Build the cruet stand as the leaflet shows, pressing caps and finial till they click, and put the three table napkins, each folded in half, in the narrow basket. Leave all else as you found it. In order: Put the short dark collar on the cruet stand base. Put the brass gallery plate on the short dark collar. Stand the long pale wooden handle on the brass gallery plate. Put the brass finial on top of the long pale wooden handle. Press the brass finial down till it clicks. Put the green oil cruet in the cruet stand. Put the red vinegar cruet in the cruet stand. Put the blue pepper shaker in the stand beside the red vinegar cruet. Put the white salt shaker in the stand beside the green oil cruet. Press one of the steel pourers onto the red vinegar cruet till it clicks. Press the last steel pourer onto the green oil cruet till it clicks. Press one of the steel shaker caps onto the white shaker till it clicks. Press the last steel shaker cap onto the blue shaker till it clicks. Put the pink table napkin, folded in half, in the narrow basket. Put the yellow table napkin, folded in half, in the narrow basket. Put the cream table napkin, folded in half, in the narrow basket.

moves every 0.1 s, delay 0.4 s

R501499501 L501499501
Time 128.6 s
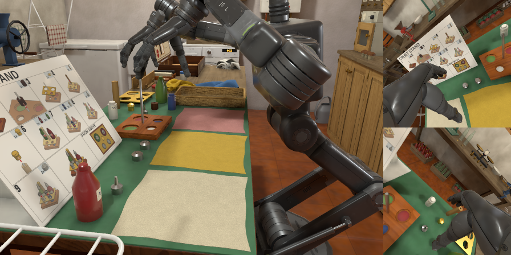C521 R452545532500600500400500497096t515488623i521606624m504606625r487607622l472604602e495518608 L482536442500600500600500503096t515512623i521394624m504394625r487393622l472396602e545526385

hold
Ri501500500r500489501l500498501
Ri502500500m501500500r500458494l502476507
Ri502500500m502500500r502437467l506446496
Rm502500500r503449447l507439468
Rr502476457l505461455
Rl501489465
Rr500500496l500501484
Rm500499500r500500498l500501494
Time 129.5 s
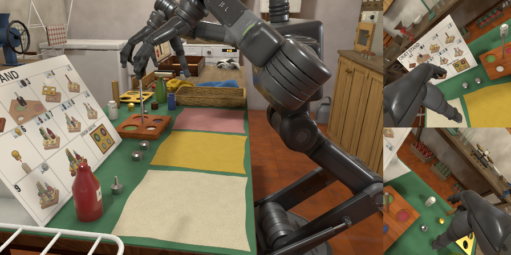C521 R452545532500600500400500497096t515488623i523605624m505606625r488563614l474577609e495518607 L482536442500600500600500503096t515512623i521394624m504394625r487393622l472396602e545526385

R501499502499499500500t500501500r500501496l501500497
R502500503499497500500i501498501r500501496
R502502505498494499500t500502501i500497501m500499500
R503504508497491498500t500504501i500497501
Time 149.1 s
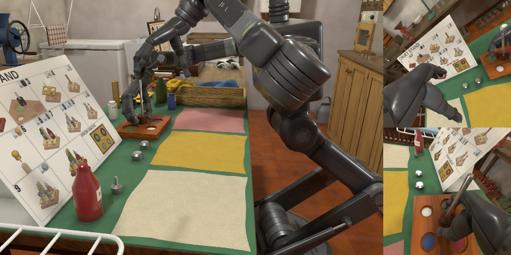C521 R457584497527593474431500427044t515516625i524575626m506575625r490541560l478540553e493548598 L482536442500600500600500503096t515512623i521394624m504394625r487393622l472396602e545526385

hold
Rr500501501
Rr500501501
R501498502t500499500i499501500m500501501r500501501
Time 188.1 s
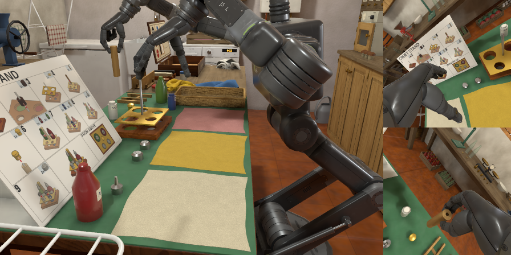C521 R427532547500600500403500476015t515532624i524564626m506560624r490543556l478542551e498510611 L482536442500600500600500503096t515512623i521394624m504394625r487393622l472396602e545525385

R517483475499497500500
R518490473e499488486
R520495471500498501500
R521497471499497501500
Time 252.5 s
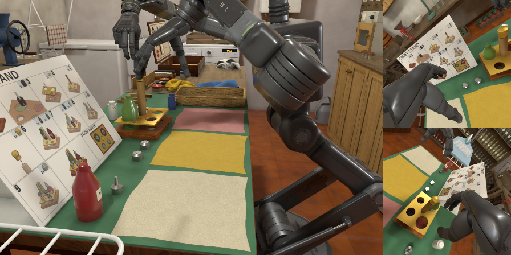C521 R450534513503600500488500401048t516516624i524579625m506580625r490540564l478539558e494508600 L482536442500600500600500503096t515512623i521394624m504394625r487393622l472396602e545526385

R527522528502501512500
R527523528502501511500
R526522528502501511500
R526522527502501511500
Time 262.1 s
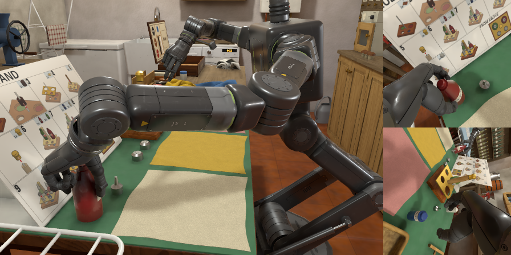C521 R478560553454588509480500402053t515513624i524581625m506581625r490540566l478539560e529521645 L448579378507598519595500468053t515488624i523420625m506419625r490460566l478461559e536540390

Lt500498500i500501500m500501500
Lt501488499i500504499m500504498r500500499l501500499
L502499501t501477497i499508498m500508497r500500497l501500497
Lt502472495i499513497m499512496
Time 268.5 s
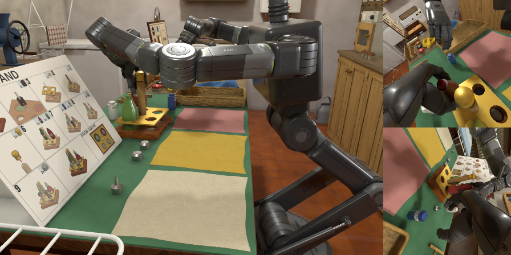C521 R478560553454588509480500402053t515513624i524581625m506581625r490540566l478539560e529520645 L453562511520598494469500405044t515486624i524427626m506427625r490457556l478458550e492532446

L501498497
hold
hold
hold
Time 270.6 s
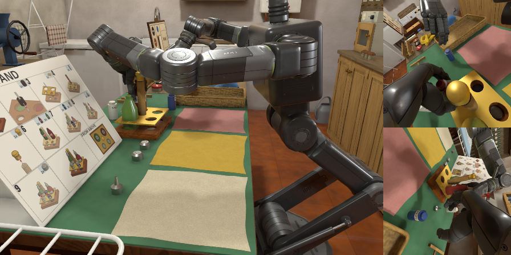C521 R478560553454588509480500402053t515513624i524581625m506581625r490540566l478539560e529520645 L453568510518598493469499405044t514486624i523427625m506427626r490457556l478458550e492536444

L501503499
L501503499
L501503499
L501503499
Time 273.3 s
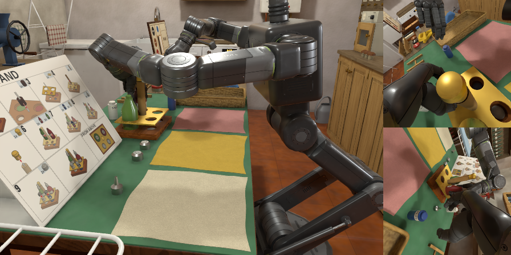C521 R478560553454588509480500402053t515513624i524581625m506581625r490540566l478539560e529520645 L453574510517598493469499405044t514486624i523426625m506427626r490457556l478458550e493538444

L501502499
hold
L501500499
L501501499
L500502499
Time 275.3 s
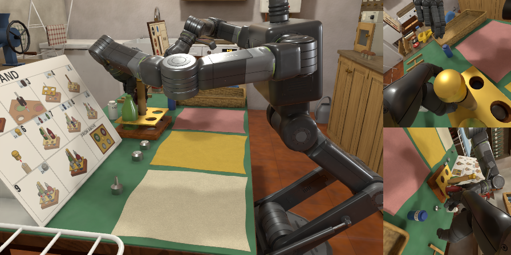C521 R478560553454588509480500402053t515513624i524581625m506581625r490540566l478539560e529520645 L453575510518598493469499405048t515489624i523425625m505426626r490457556l478458550e493539444

Lt500501500r500502505l500502504
Lt500498500r500503505l501501506
Lm501500500r500502503
Lt500498500r500501503l501500504
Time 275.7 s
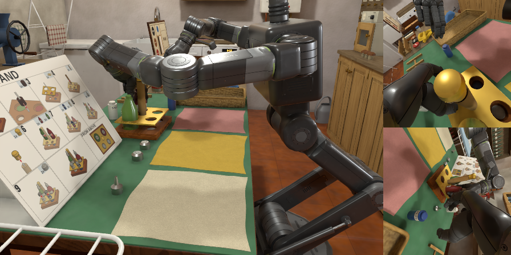C521 R478560553454588509480500402053t515513624i524581625m506581625r490540566l478539560e529520645 L453575510517598493469499405058t515492624i523420626m506420626r490457556l478458551e493539444

Ll500500502
hold
Lr500499501
L501495499r500499501
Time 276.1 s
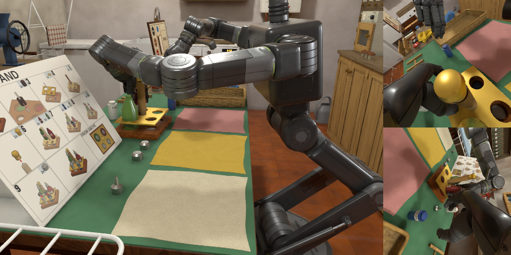C521 R478560553454588509480500402053t515513624i524581625m506581625r490540566l478539560e529520645 L453575510517598493469499405064t515493624i523414625m506414626r490461563l479461557e493539444

L501489499r500499501
L501478499
L501469499r500500501
L500461500
L500458500
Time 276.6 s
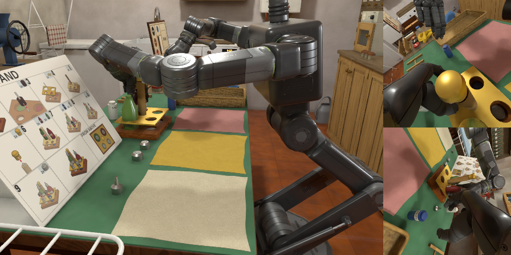C521 R478560553454588509480500402053t515513624i524581625m506581625r490540566l478539560e529520645 L453574510518598493469499405063t515492624i523414625m507414626r490460565l478461559e493539444

L500455500e498473509
L501455500e499472510
L502456499e500474510
L502460497500499500500t500499500i500501500m500501500e502476507
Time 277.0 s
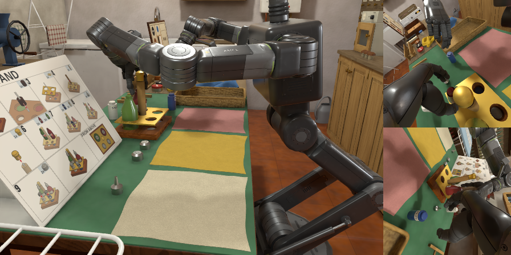C521 R478560553454588509480500402053t515513624i524581625m506581625r490540566l478539560e529520645 L452560511517598493469499405063t515492624i523414625m507414626r490460566l478461559e492533446

L506467490500496501500t501496500i500502500m500502499e504485492
L512478482500492502500t500499500i500501500e506495473
L517488474501488502500t500497500i500501500m500502500
L520494470501486503500t500490500i500505500m500505500r500499498l501500499
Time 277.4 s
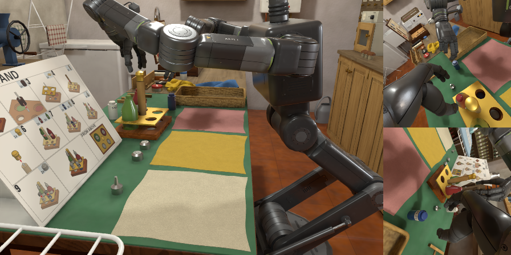C521 R478560553454588509480500402053t515513624i524581625m506581625r490540566l478539560e529520645 L453541511517598493469499405063t515492624i523414625m507414626r490460566l478461559e491521449

L521497469501485503500t500497500i500504500m500503500r500499500l500500501
L522497469501485502500t500494500i500504500m500504500r500500499l501500500
L520498468501486502500t500502500m500501500r500500501l500500501
L518499466501486502500t500501500m500501500e526503459
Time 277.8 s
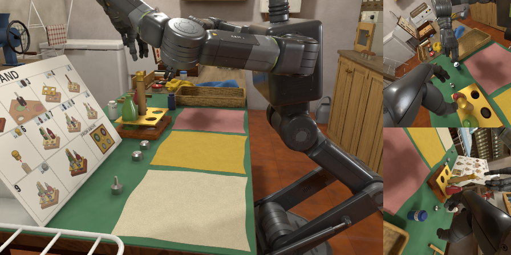C521 R478560553454588509480500402053t515513624i524581625m506581625r490540566l478539560e529520645 L458533503515599496482499402058t515489624i523416625m506417625r490460566l478461559e494518439

L512501464500487502500t500501500i500502500m500501500r500500501
L505503461500488502500t500499500
L500506459500489501500t500496500i500502500m500502500
L497507458499490501500t500499500m500501500
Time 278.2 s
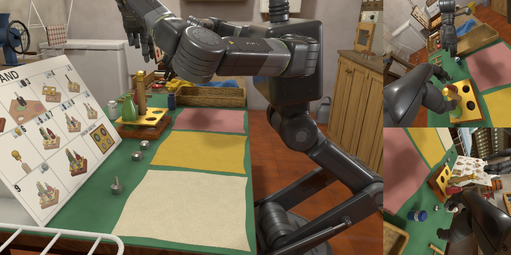C521 R478560553454588509480500402053t515513624i524581625m506581625r490540566l478539560e529520645 L466533489511599500505499400049t515484624i523420625m506421625r490460566l479461559e504522418

L496508457499491502500t500495500i500503500m500502500r500500499
L496507458499491502500t500499500i500501500m500501500r499500500e525503479
L496507458499490501500t500496500i500502500m500502500
L496507458499490501500t500500499
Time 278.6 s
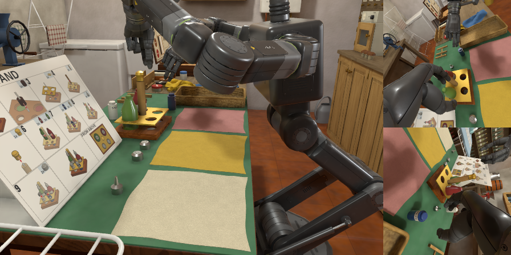C521 R478560553454588509480500402053t515513624i524581625m506581625r490540566l478539560e529520645 L468535472508600502523500403046t515483624i523422626m506422625r490460566l479461560e515524404

L496507458499490502500t500497500i500502500
L496507458499490502500t499500500m500501500r501500500
L496507458499490502500t500497500i500502500m500501500
L496508457499490502500t500500501
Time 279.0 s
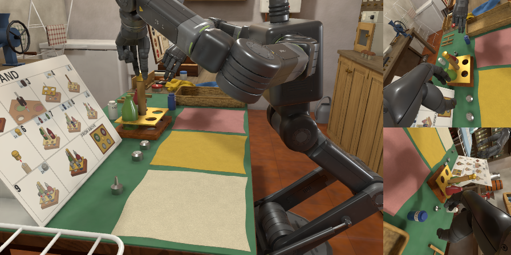C521 R478560553454588509480500402053t515513624i524581625m506581625r490540566l478539560e529520645 L466539453506600502537499407041t515480625i523424626m506424625r489460566l479461560e526526395

L496507458499490502500t500498500i500502500m500501500
L496507459499491501500t501500500m500501500e516499493
L496506461499491501500t500500499m500502500
L497505465499492502500m500501500
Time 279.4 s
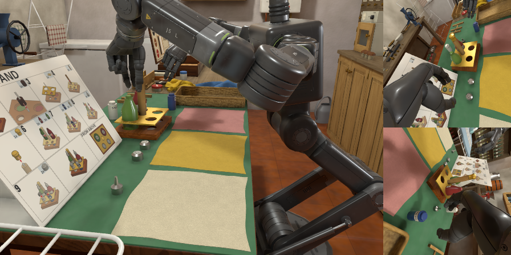C521 R478560553454588509480500402053t515513624i524581625m506581625r490540566l478539560e529520645 L464542435503600501550500414038t515479624i523426626m506425625r490460566l479461560e536528389

L498504474499494502500m500502500
L499502483499495501500
L500501492
hold
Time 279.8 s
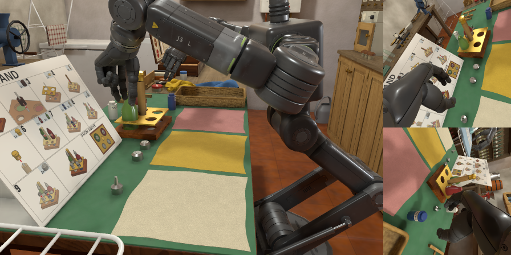C521 R478560552454588509480500402053t515513624i524581625m506581625r490540566l478539560e529520645 L462546417501600501562500422036t515478624i523428626m506427625r490460566l479461560e543528386

hold
hold
hold
L501498502
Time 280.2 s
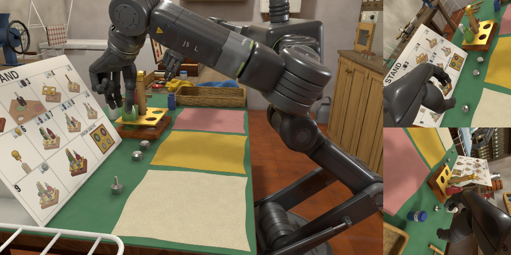C521 R478560553454588509480500402053t515513624i524581625m506581625r490540566l478539560e529520645 L461547410500600500566500425036t515479624i523428626m506428625r490460566l479461560e546529385

L501498503
L501498503
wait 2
R501501501500498500500
R501503501500496500500
R502505501500493500500
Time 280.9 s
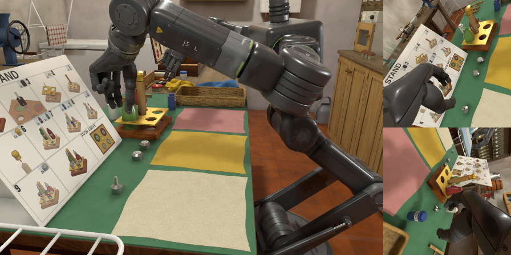C521 R478560552454588509480500402053t515513624i524581625m506581625r490540566l478539560e529520645 L461547411500600500566500425036t515479624i523428626m506428625r490460566l479461560e546529385

R502508502500490499500
R502510502500487499500
R502511502499486499500
R502512502500486499500
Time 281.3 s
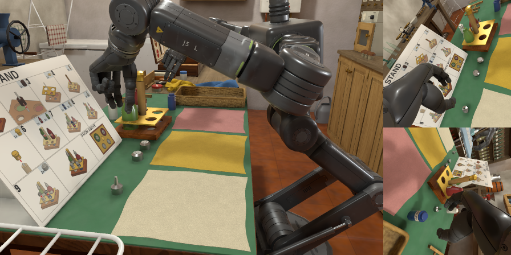C521 R478561552454588508483500401053t515513624i524581625m506581625r490540566l478539560e529521646 L461547411500600500566500425036t515479624i523428626m506428625r490460566l479461560e546529385

R502512502500487499500t500501500
R502513501500489499500i500499500m500499500
R502515501500491499500m500500501
R501517501t500505500i500497500m500498500r500500499l501500499
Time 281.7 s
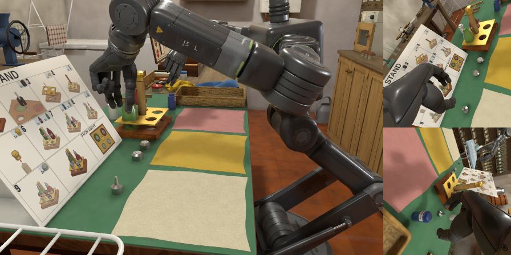C521 R479565553454589499501500400053t515513624i524581625m506581625r490540566l478539560e531523647 L461547411500600500566500425036t515479624i523428626m506428625r490460566l479461560e546529385

R501518501500498500500t500501500i500498500r500501500l501500500
R501517501t500505500i500497500m500497499r500500499l500500499
R501515501t500499500i500499500m500499500r500500501l500500501
R501511501i500501500l500500501
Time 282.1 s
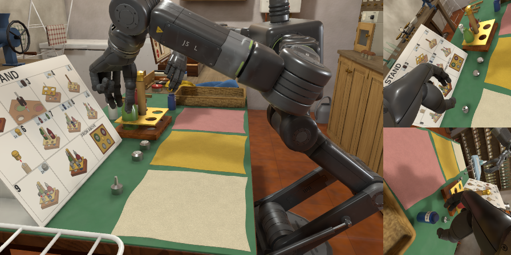C521 R479571553457590492518500402052t515514624i524580625m506580625r490540566l478539560e531526647 L461547411500600500566500425036t515479624i523428626m506428625r490460566l479461560e546529385

R501506500i500501500l501500500e500499501
R501503500
Rr500500499
R501499501
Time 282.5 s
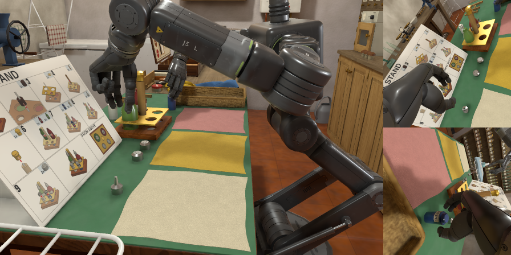C521 R479579553457590491520500402046t515517624i524578625m506578625r490540566l478539559e531529647 L461547411500600500566500425036t515479624i523428626m506428625r490460566l479461560e546529385

hold
hold
hold
Rt500505500i500495500m500495500
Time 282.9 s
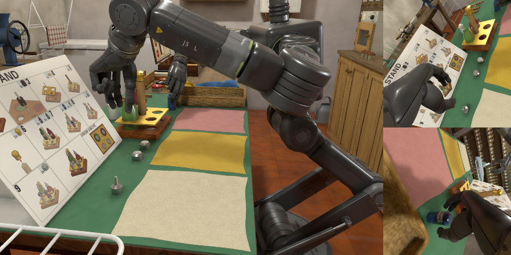C521 R479581553457590491520500402048t515515624i524578625m506578625r490540567l479539560e530529647 L461547411500600500566500425036t515479624i523428626m506428625r490460566l479461560e545529385

hold
Rt500505500i500495500m500495500
Rt500504500i500495500m500495500
Rt500504500i500495500m500495500
Rt500504500i500495500m500495500
Rt500504500i500495500m500495500
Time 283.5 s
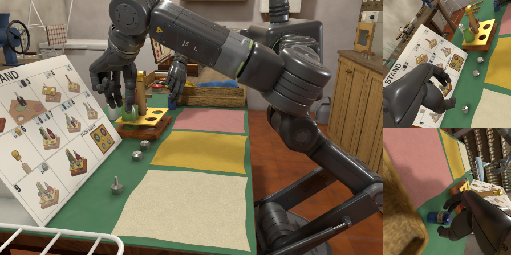C521 R479581553457590491520500402040t515519624i524574625m506574625r490540566l479539559e530529647 L461547411500600500566500425036t515479624i523428626m506428625r490460566l479461560e545529385

Rt500499500i500495500m500495500
Rt500501500i500499500m500499500
Rt500508498i499498499m500498498r500500499l500500499
Rt501517497i499496499m500496498r500500497l500500498
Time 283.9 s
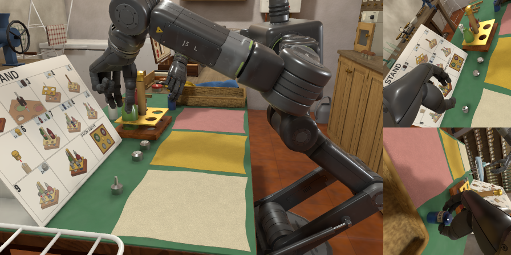C521 R479581553457590491520500402031t515523625i524569625m506568625r490540566l479539559e530529647 L461547411500600500566500425036t515479624i523428626m506428625r490460566l479461560e545529385

Rt502520495i499493498m500493497l500500497
Rt502517496i499492498r500500497
Rt502517496i499490498m499490497r500500497l501501497
Rr500500497
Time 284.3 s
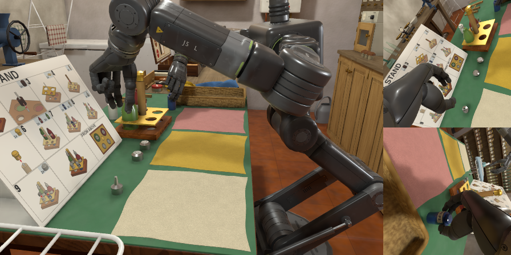C521 R479581553457590491520500402029t515523624i524567625m506567625r490540565l479539559e530529647 L461547411500600500566500425036t515479624i523428626m506428625r490460566l479461560e545529385

Rr500500497l501501498
Rm500492497r500501497l500500498
R501497500
R501493500t501518495r500501498l500500498
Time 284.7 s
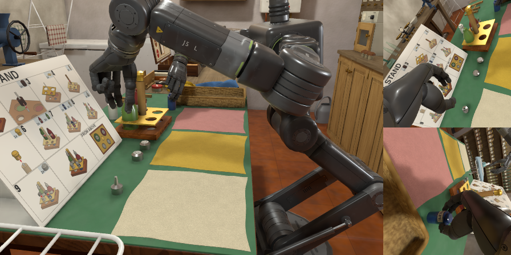C521 R479581553457590492520500402027t515525624i524567625m506567625r490540561l479540555e530529647 L461547411500600500566500425036t515479624i523428626m506428625r490460566l479461560e545529385

R501486501
R501478501
R501472501r499501499l500501499
R501469500
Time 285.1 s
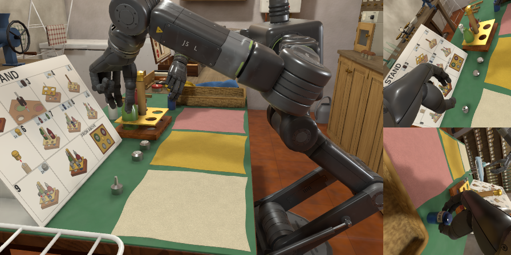C521 R479581553457590492520500402027t515524624i524567626m506566625r490541558l479540553e530529647 L461547411500600500566500425036t515479624i523428626m506428625r490460566l479461560e545529385

R500470496500499500500
R500476490r500501499l500501499
R499483482500498500500e483490490
R498490474500497500500e477489486
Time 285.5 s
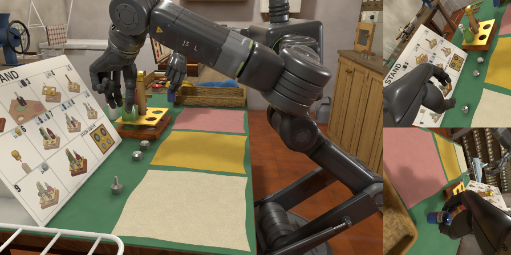C521 R479571553457590491520500402027t515525624i524567626m506566625r490541557l479541552e531527647 L461547411500600500566500425036t515479624i523428626m506428625r490460566l479461560e546529385

R498495470500497500500e473491481
R498496468500497500500e472493479
R499496468499496500500e474495479
R498496469499496500500e475494477
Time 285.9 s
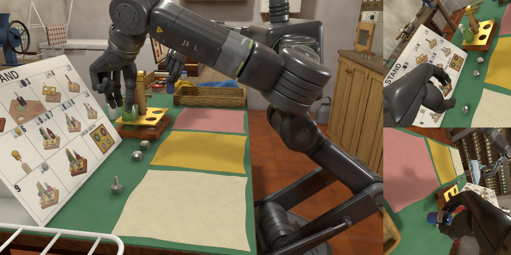C521 R479562547457590490522500403027t515525624i524567626m506566625r490542556l478542551e526523644 L461547411500600500566500425036t515479624i523428626m506428625r490460566l479461560e546529385

R498496469500497500500
R498496469500497501500
R497497469499496501500
R494499470499496500500
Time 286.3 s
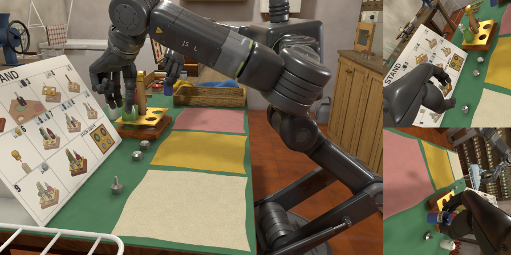C521 R478561532458590488527500404027t515525624i524567626m506566625r490542556l478542551e515519635 L461547411500600500566500425036t515479624i523428626m506428625r490460566l479461560e546529385

R492500470499497500500
R490501471499497500500e482499471
R491504475e486499476
R492507481499498500500
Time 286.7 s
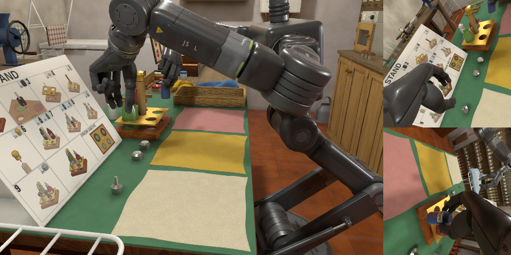C521 R476560518459590486533500405027t515525624i524567626m506566625r490542556l478542551e505517624 L461547411500600500566500425036t515479624i523428626m506428625r490460566l479461560e546529385

R495509489
R497509496
R499506501
hold
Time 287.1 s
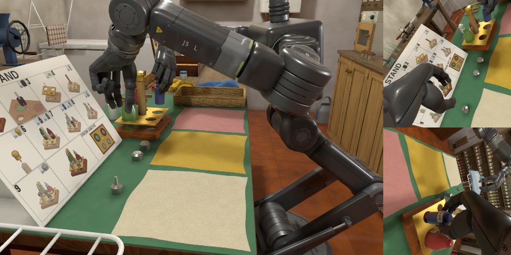C521 R472562506460590484536499407027t515525624i524567626m506566625r490542556l478542551e497517612 L461547411500600500566500425036t515479624i523428626m506428625r490460566l479461560e546529385

hold
R501499501
hold
hold
